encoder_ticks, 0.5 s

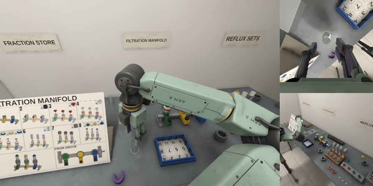R joints 73 106 -59 133 -57 100 117, 515 -5 976, 0 0 -100, -76 -65 0, 54. Torso joints 605. Base. Camera 245 -8 1353, 83 -7 -55, -8 -100 0
2879,3252,1379,3564,1403,3189,3378,54,605,0,0,2048

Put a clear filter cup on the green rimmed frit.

2884,3241,1357,3578,1380,3177,3376,54,605,0,0,2048
